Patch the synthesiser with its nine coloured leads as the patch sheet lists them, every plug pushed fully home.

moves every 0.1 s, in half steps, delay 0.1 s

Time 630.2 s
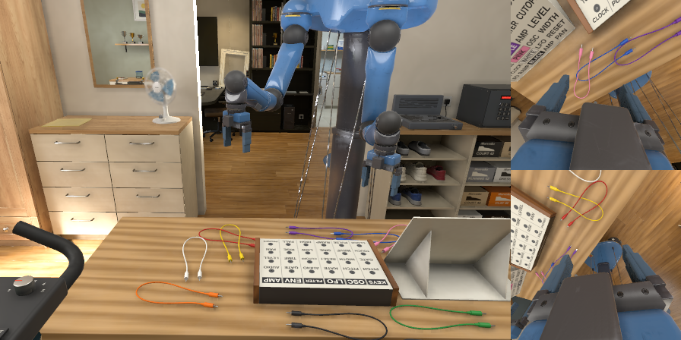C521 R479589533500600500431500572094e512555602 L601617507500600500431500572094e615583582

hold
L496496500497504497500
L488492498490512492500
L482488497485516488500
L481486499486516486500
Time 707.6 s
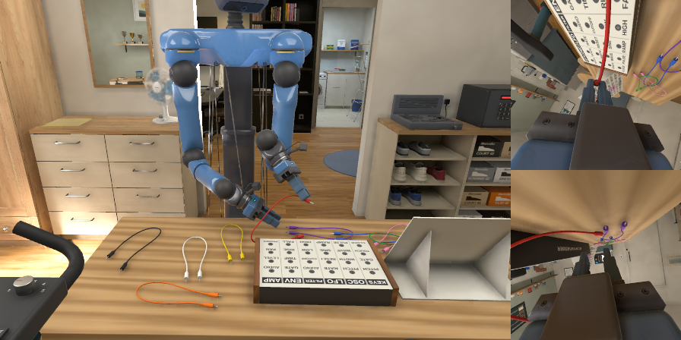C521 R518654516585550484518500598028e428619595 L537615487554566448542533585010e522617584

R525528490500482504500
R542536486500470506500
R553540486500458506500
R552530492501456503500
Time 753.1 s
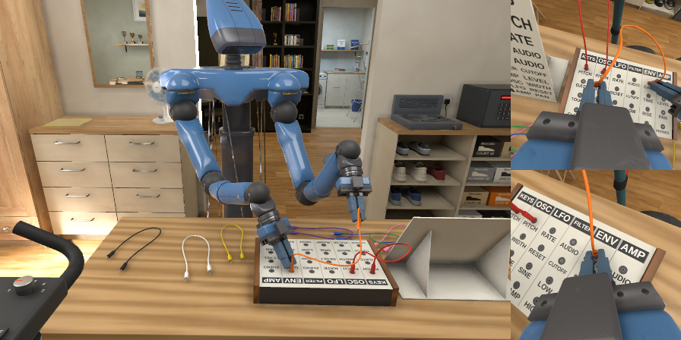C521 R522651447541573445421500439010e456628544 L573623465503572431400500496010e549642552

R497558503
hold
hold
R497532501
R499510502514500509511
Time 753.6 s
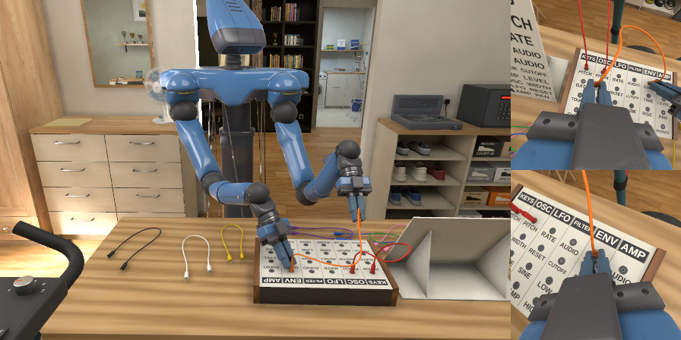C521 R522651447542573445421500439010e456629544 L573624465503572431400500496009e549642552

R500504500
hold
hold
hold
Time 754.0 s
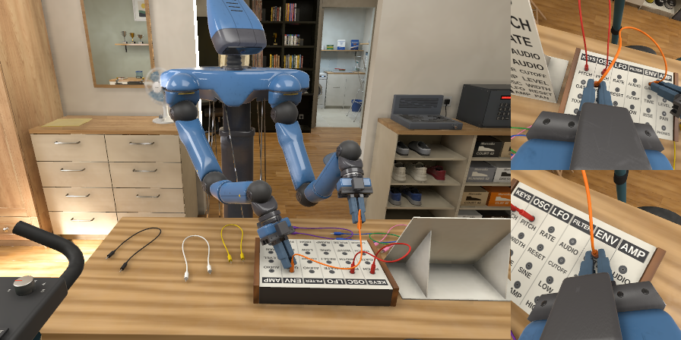C521 R522651448539577449421500439018e457627542 L573624464503573431400500496009e549642552

hold
R499496502 L503500499500498500500
R493480508 L509502493502488501500
R487460517500500500507 L519506484506472502500
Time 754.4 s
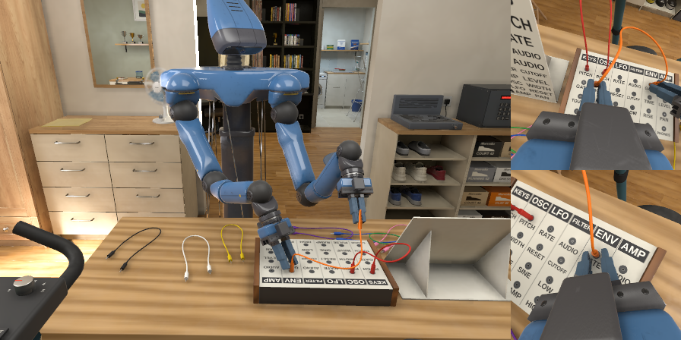C521 R522651448539577450421500439021e457626542 L574624464504573431400500494009e549642552

R475434531 L530522473508456501500
R466416545497496501500 L536544469508450501500
R460422549486484510500 L522568481504466500500
R460442545474472522500 L508582497
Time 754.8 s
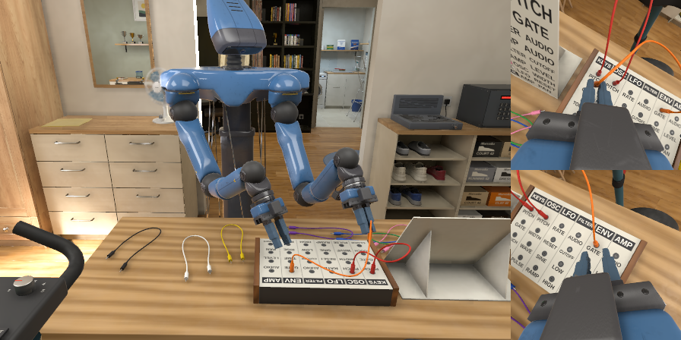C521 R516635455539576449422498437028e456629544 L580631458523577440407500464009e547640549

R467470530464462531500 L500570504500498500500
R479492516459458536500 L499544504
R487504506466466532500 L499522502
R491504501477476521500
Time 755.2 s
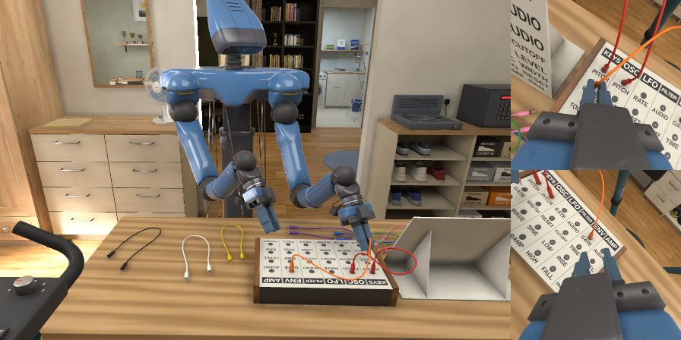C521 R509630461538570439447463424028e452636550 L580644459525577441408500462009e544645554

R496502500489488511500
R497500501
hold
hold
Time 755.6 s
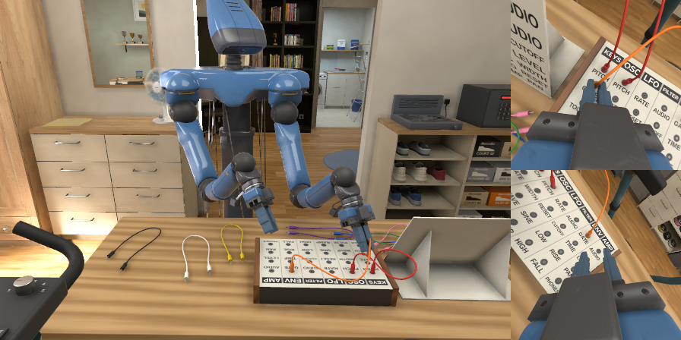C521 R508631461537569438456454423028e451638552 L580645458525577441408500462009e543645555

hold
hold
hold
hold
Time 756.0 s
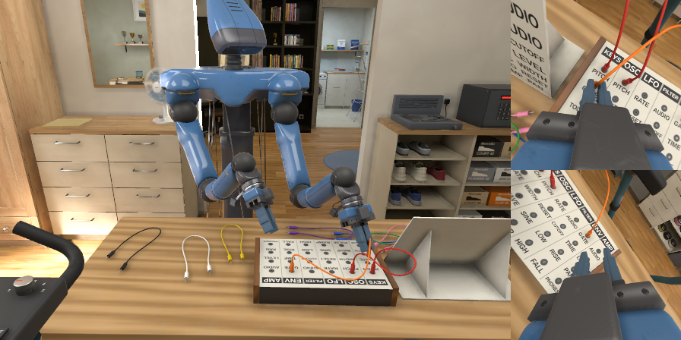C521 R508631461537569438456454423028e451638552 L580645458524577441408500462009e543645555

hold
hold
hold
L498506499
L499512497
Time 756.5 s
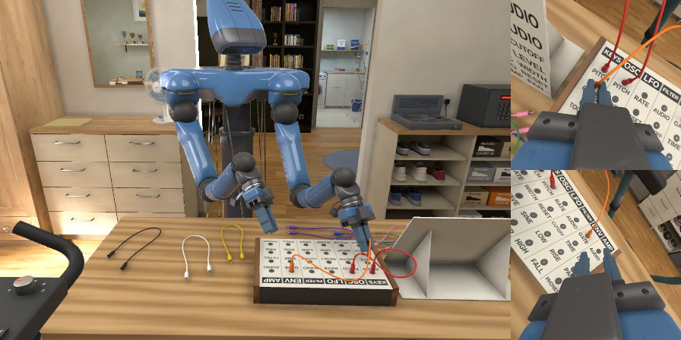C521 R508631461537569438455454423028e451638552 L580645458525577441408500462009e543645555

L500514500
L502512501
L500510500
L500512500
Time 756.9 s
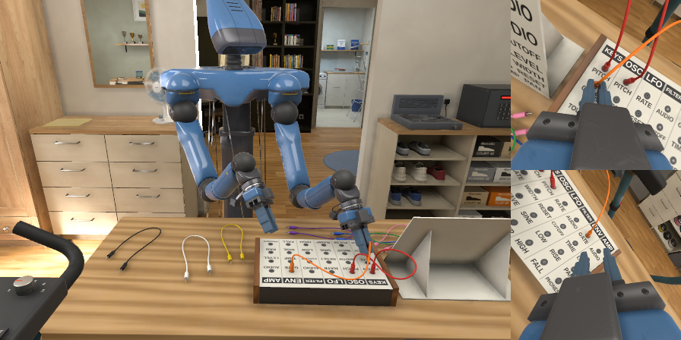C521 R508630461537569438455454423028e451638552 L580647458525577441408500462009e543646556

L500510500
hold
hold
hold
L500510500
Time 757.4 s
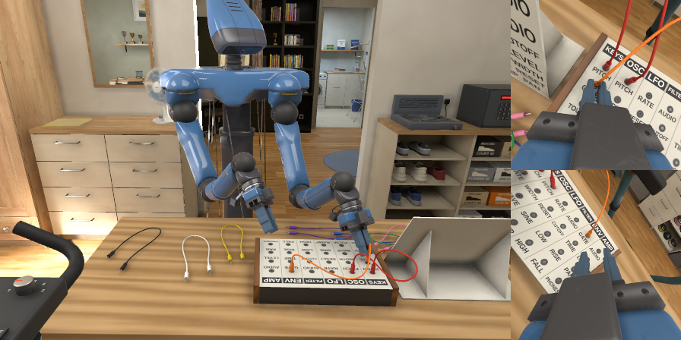C521 R508630461537569438455454423028e451638552 L580648458525576440408500462009e543647557

L500516500
L500522500
L499530502
L499538502
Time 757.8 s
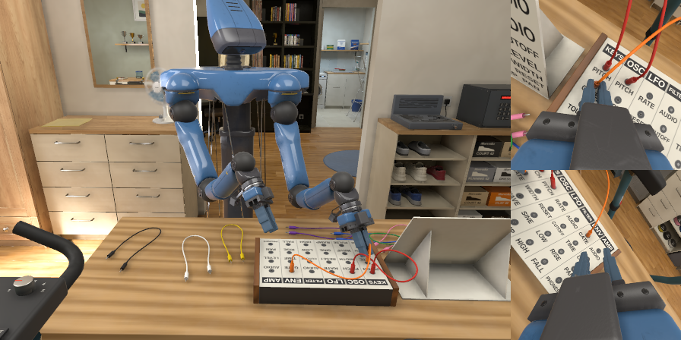C521 R508630461538568437455454423028e451638552 L580649458525575439408500462009e543647558

L499544502
L499544502
L499540504
hold
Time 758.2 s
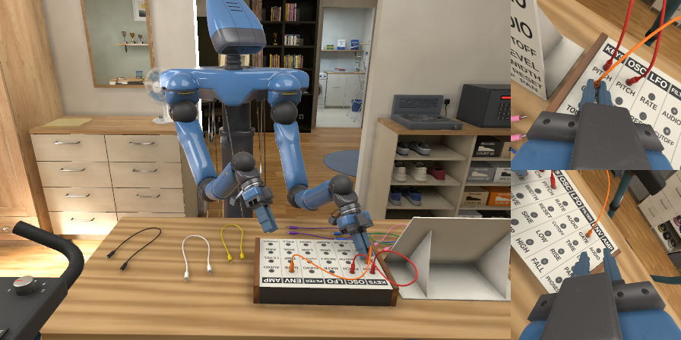C521 R508630461538568437455454423028e451638552 L580651458526573437408500462009e542648559

hold
hold
L499544504
L499546504
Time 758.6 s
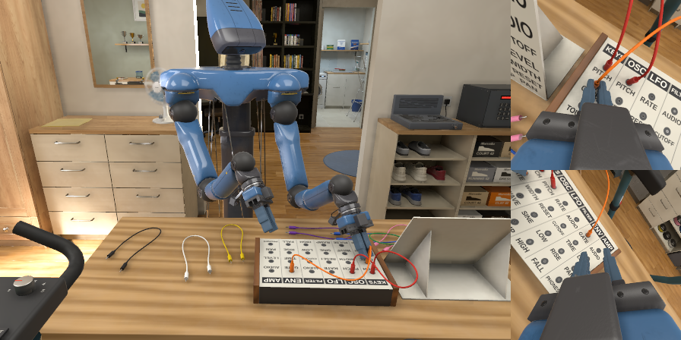C521 R508630462538568437455454423028e451638552 L580651458526573437408500462009e542648559

L499548504
L499550504
L498552506
hold
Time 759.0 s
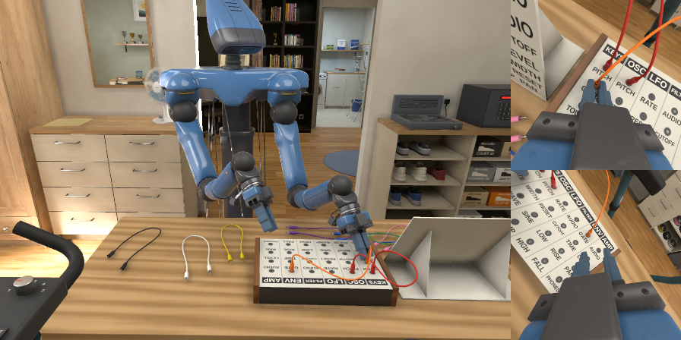C521 R508630462538568437455454423028e451638552 L580651458527572436408500462009e542648560

hold
hold
L499526504
L499506502515500506512
L499502502
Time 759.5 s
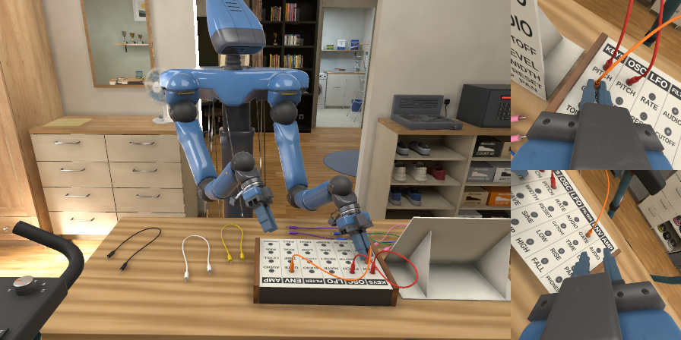C521 R508630461538568437455454423028e451638552 L580651458526573437408500462009e542648559

L499500502
hold
hold
hold
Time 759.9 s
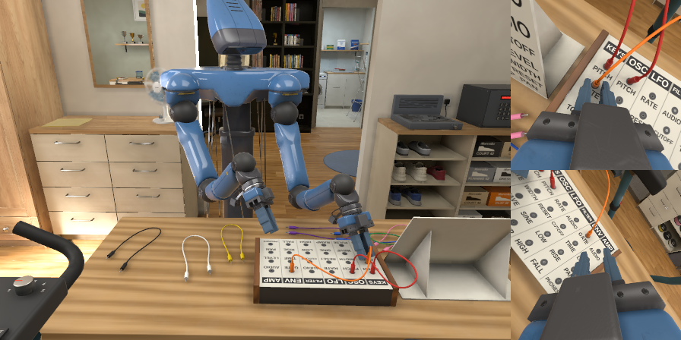C521 R508630461537569438455454423028e451638551 L580651458525576441408500462021e542647558

R500500500497498501500 L499498502
R494494504493492508500 L495484509
R487486512487484517500 L491462518500500500507
R476476523480474531500 L485436535
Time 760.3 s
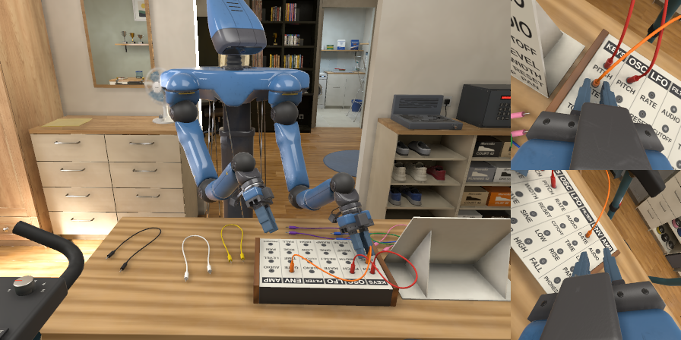C521 R508630461537568437459451423028e451638552 L580650459525577441408500462021e542647557

R467468530471464542500 L476418551501502498500
R460466536466458551500 L459418553502514488500
R455468539464456555500 L440432546506528474500
R453482538465458557500 L427460530507542460500
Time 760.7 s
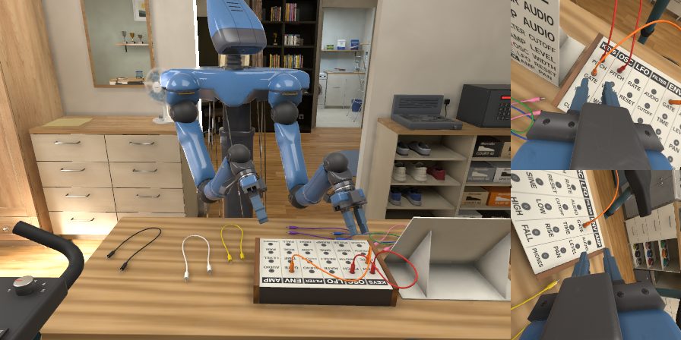C521 R501623467534565432496429430028e449641555 L574634468525576440406504466028e542646556

R453498538466458560500 L418482512509552448500
R456520537468458561500 L416494502511556442500
R457538535468460561500 L418494503512558440500
R457556535468460563500 L421494504510556440500
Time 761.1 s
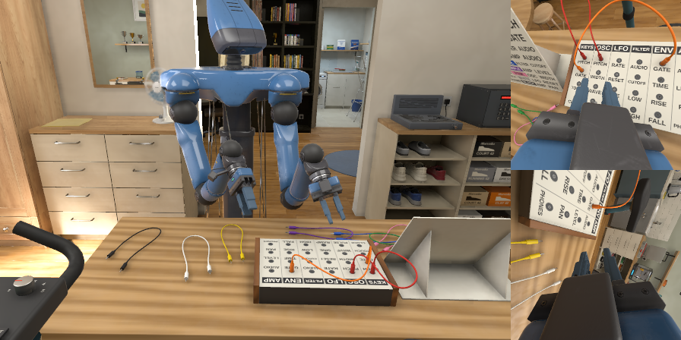C521 R491623476529561426549424457028e445647563 L557628472529570435408540502028e533649559

R456570537469460565500 L421494504510554440500
R455580539471462564500 L421494504511552438500
R454586542471462564500 L419494504509552437500
R457578546474464563500 L419494504507550436500
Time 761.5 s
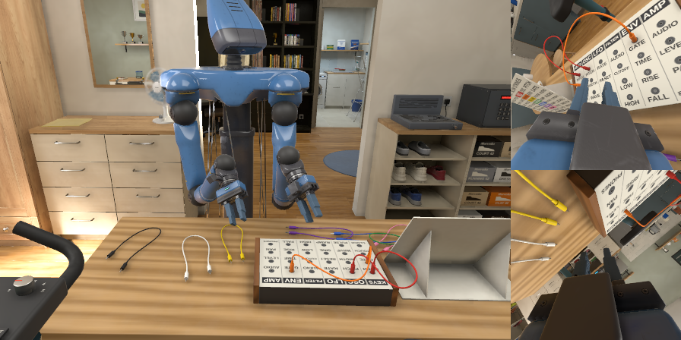C521 R481638484524556420588453494028e433657581 L539627473531562428445574539028e524652565

R459566546476468557500 L421492504507548436500
R469548537484476543500 L424492508507546436500
R480532524489484528500 L431492508506542440500
R491514512494492515500 L447494505503532454500
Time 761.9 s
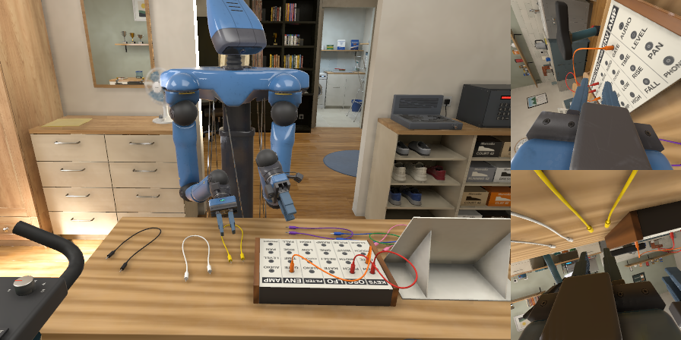C521 R472652493521551417598494521028e420660600 L522625474531551420503584554028e518655572

R497504503 L466496504501520470500
L484498502501510485500
hold
hold
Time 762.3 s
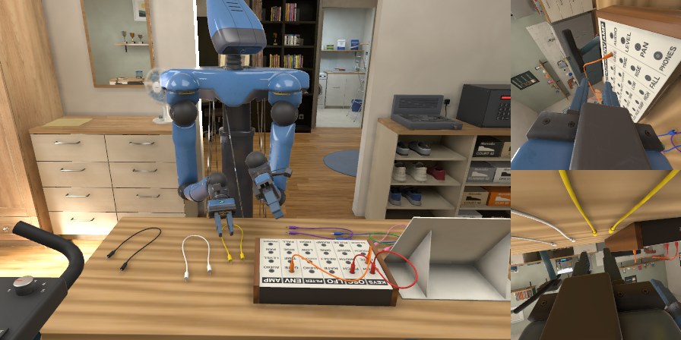C521 R471654495521550416597501525028e418660603 L513624475529545415533578553028e516656576

L499500502
R501502498
R506510483 L500500500
R510522463
R515536444
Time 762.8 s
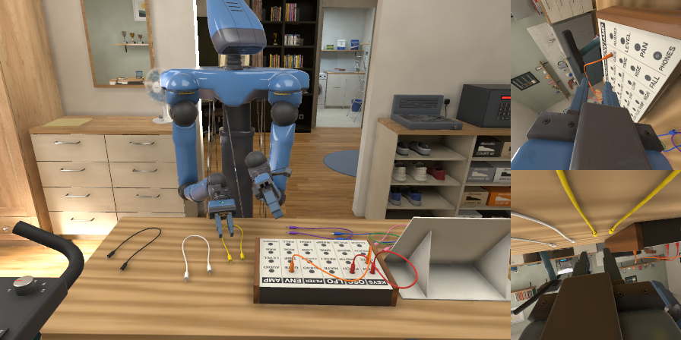C521 R472655493521550416597500525028e418660602 L513624476529545415533578553028e516656576

R516546435
R512542451
R506532474501500498500
R501520492
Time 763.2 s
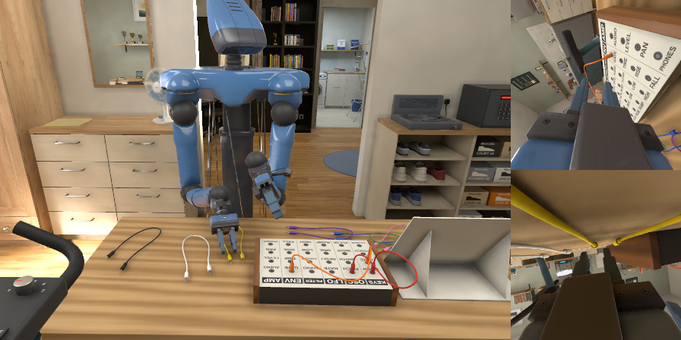C521 R475664481521550416597501525028e423660595 L513624475529545416533578553028e516656576

R500510500
hold
hold
R499504502500500500472
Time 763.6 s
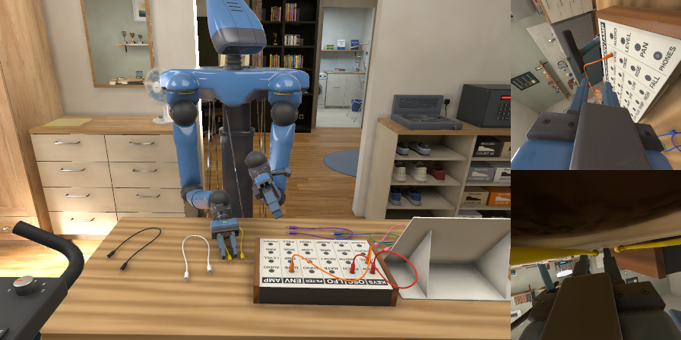C521 R475666480521550416597500525028e423660595 L513624475529545415533578553028e516656576

hold
hold
hold
hold
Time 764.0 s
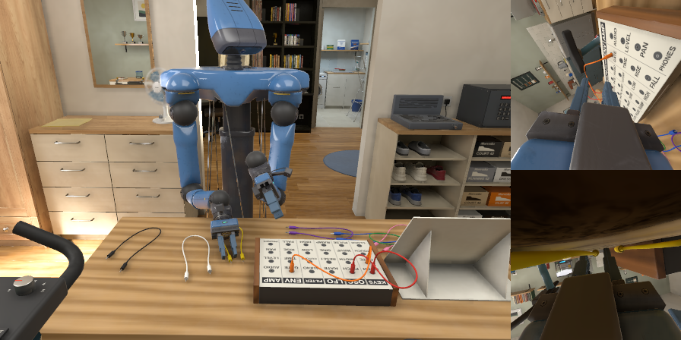C521 R475666480521549416597500525026e423660595 L513624475529545415533578553028e516656576

hold
hold
hold
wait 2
R503486499 L493500519502504494500
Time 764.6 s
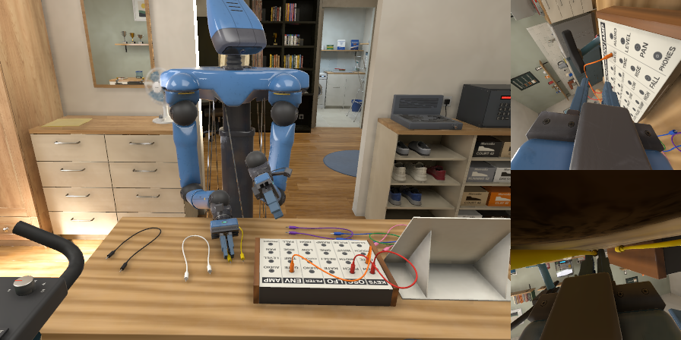C521 R475666480521549416597500524010e423660595 L513624475529545415533578553028e516656576

R502464501503502499500 L482502542505510487500
R489436513507506488500 L470502574509518478500
R472424530514510473500 L460506598512526468500
R451440554525516456500 L448524602515536454500
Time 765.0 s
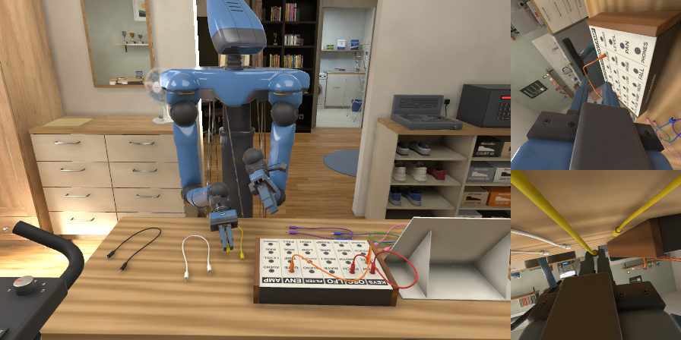C521 R473657482522552417597492521010e424660593 L508624487526546415548570552028e517658582

R440462573535520443500 L437546592519546443500
R437474581537520437500 L433564564519552439500
R440476578534516440500 L431576534515554437500
R458480561526512454500 L438588495511548442500
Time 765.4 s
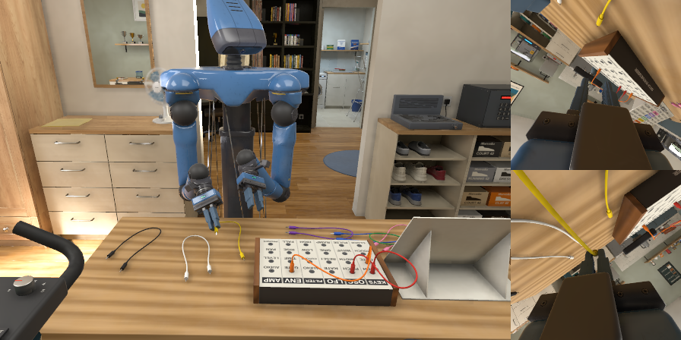C521 R460648498535558427586449501010e419660600 L495635504516548414587535535028e524660599

R475484542517508472500 L449588466510542452500
R490492520508504486500 L464570460508530467500
L480546469505518481500
R500500500 L491522484501510492500
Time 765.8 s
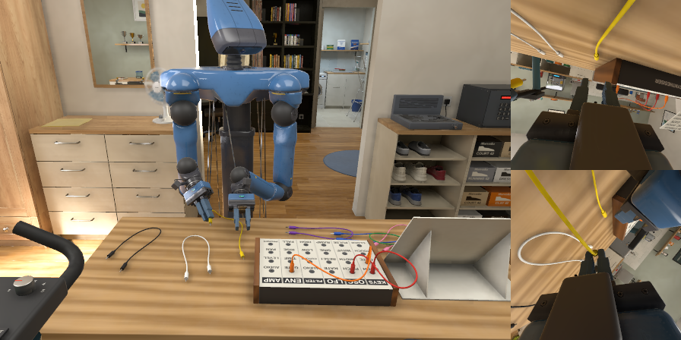C521 R455645505543558431575434491010e417660607 L485652499508550414599502511028e527660602

L498506495
L500500500500500500500
hold
L499502497500498500500
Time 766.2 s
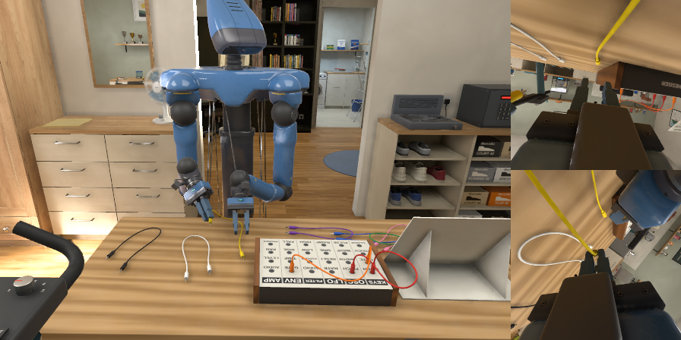C521 R455645505543558431575434491010e417660607 L484654497507550414600500508028e527660602

L499512485500492500500
L500524472502486501500
L503538458500482500500
L504548450500480500500
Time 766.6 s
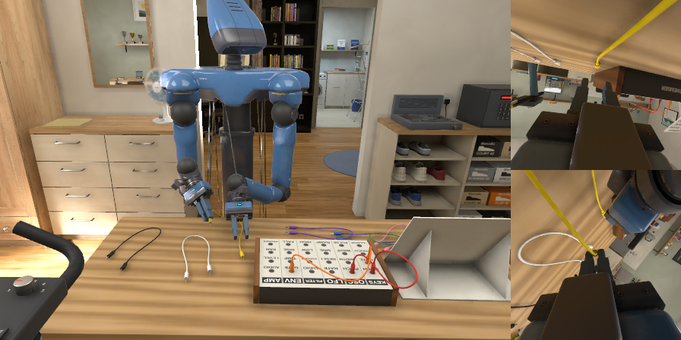C521 R455645505543558431575434491010e417660607 L484658493513550415599500515028e524660600

L503542463500486500500
L503530480
L503518493
L500508500
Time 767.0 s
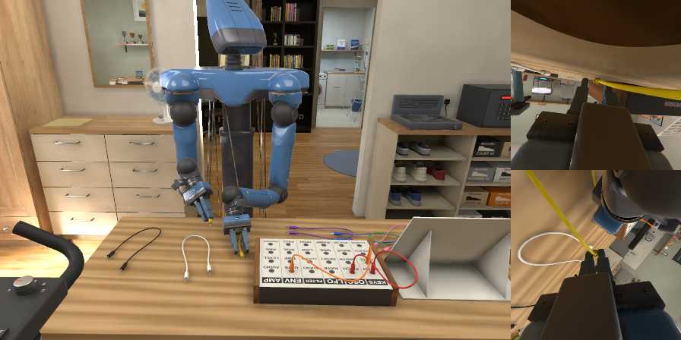C521 R455645505543558431575434491010e417660607 L485666486520550416597500523028e521660595

L499502502
hold
L500502500500500500472
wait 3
L500502500502500501500
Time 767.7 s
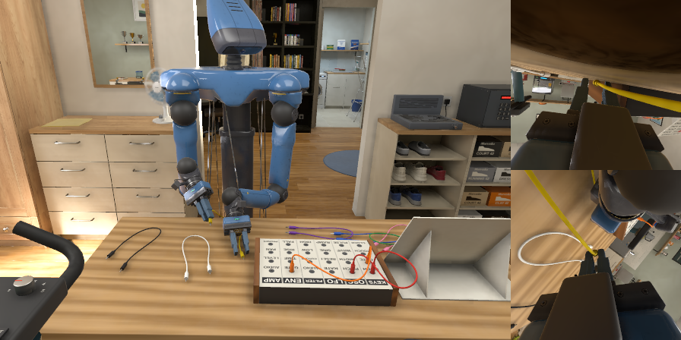C521 R455645505543558431575434491010e417660607 L485666486520549415597500523027e521660595

hold
hold
hold
L500482500
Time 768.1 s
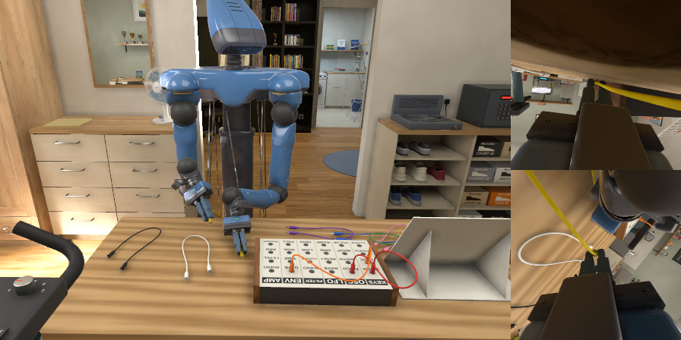C521 R455645505543558431575434491010e417660607 L485666486520550416597500524010e521660595

L499456497
L501420492500496504500
R501500498 L507394488498490510500
R508502486504502495500 L513382482500482517500
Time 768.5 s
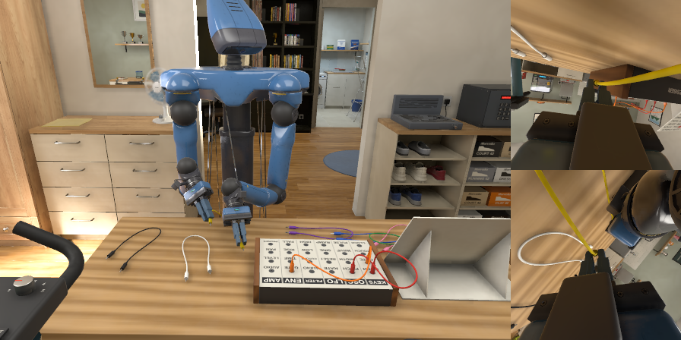C521 R455645505543558431575434491010e417660607 L485654484521551416597502525010e518659592

R517502466510506491500 L518378475501476526500
R532500439514510486500 L523380472501472537500
R546498419518514481500 L530388471500468545500
R556494410521516478500 L537414465498460555500
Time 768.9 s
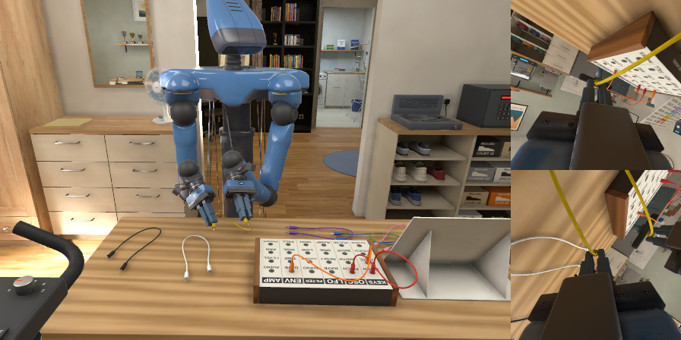C521 R461645495544560433568429482010e419660598 L490627479523556421587524543010e507654574

R560490405524518477500 L539442459499454564500
R561488401524520477500 L540468455498450568500
R560486403524520477500 L543486454496448567500
R558486409523520479500 L545498455497446565500
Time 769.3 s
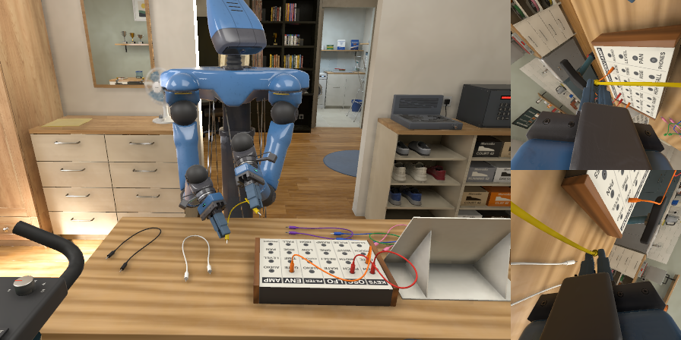C521 R474644474546564438551424460010e427655574 L498616470521566428546559567009e504644555

R553486417520518480500 L547502456499446564500
R541488438516514485500 L548508458499444564500
R526490461510510491500 L549514461500440562500
R513494482504506495500 L552516464501440560500
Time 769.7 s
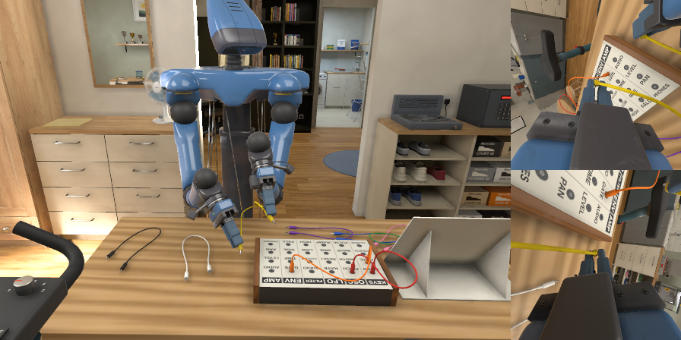C521 R484641458547567442536426443010e434646556 L509618460516575435483567573009e511639545

L553516467501440558500
L556516470504438557500
L559514473504436557500
L561516476504436557500
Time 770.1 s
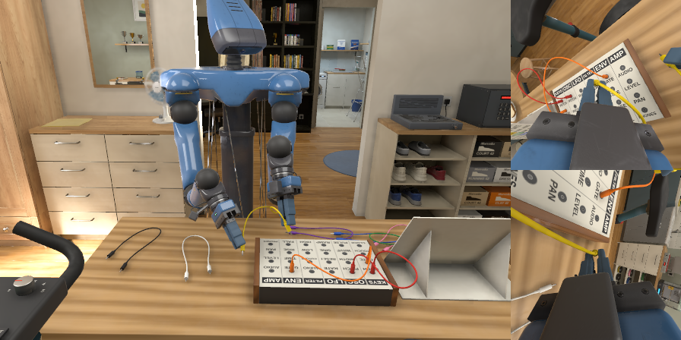C521 R485641457547567442534426442010e435645554 L521621453510582443427545552010e519634539

L560518478505436555500
L558534482507438550500
L553552486505444543500
L531572492503466527500
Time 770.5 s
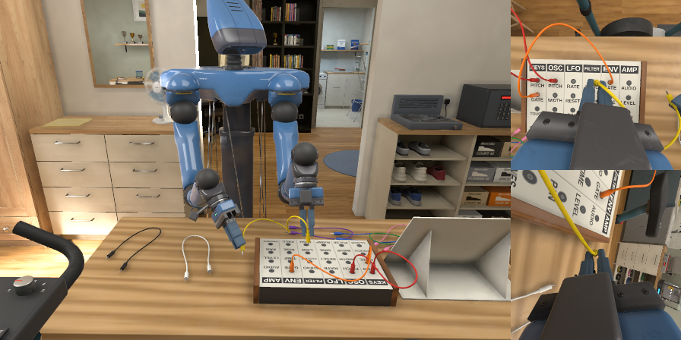C521 R485641457547567442534426442010e435645554 L535628448502586450401508510010e529632536

L509582499
L501568503
L499544504
L499520504
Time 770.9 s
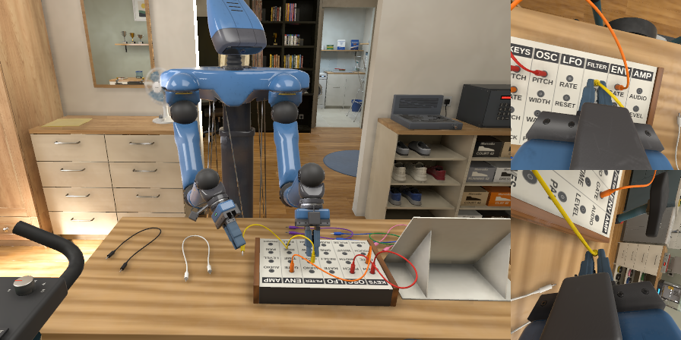C521 R485641457547567442534426442010e435645554 L537644448500587450400500500010e532637542

R500498500
hold
hold
L500504500
L500512500
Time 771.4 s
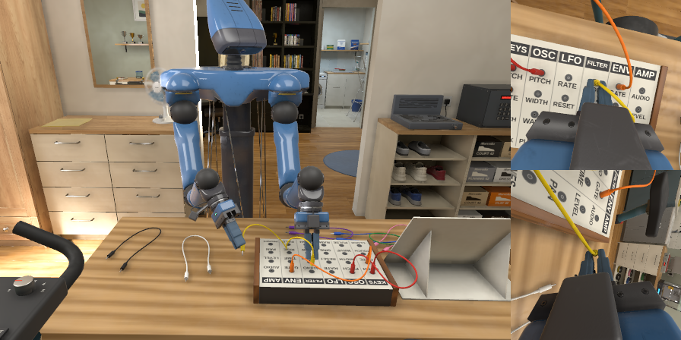C521 R485640456547567442534426442010e435645554 L537645448500587450400500500010e531639543

L502514501
L502512501
L500510500
L500508500
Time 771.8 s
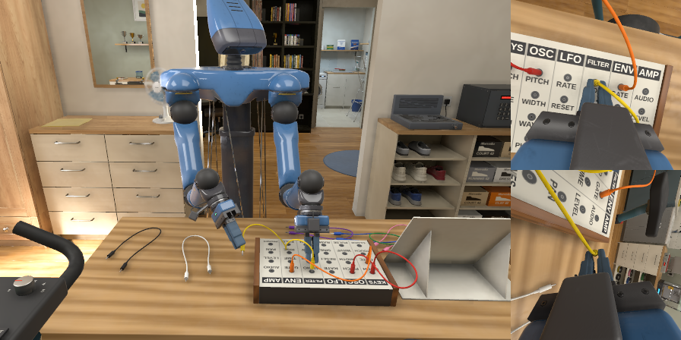C521 R485640457547567442534426442010e435645554 L537648448500587450400500500010e531640545

L500508500
hold
hold
L500512500
L500520500
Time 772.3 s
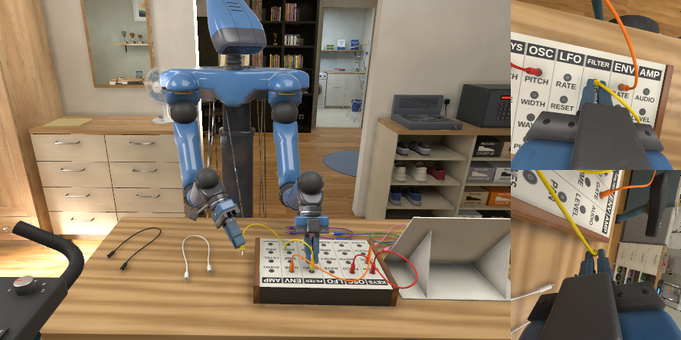C521 R485640457547567442534426442010e435645554 L537649448500586450400500500010e531640545

L500526500
L500528500
L499536502
L499544502
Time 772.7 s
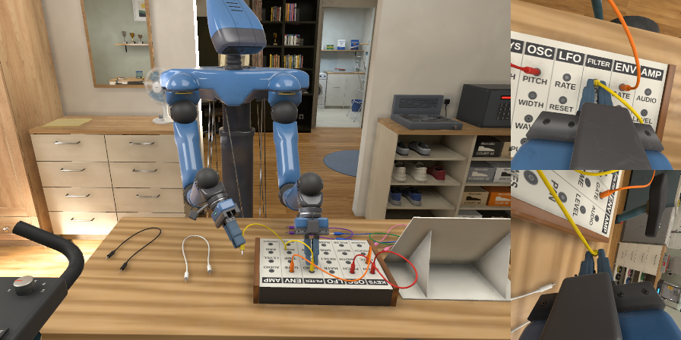C521 R485640457547566442534426442010e435645554 L537650448500585448400500500010e531641546

L500546500
L499540502510500502500
hold
hold
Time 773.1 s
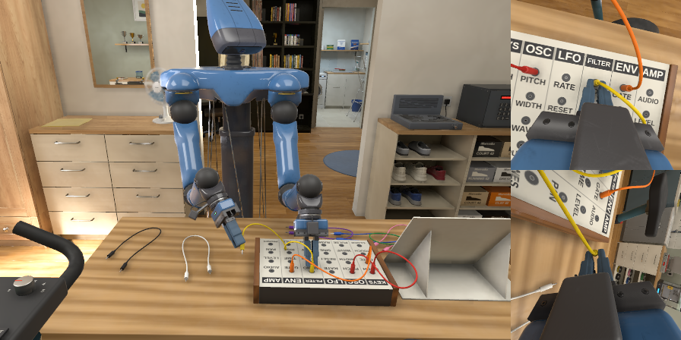C521 R485640457547566442534426442010e435645554 L537651448500584446400501500010e531642548

L499522502
L500506500510500502511
L500504500
hold
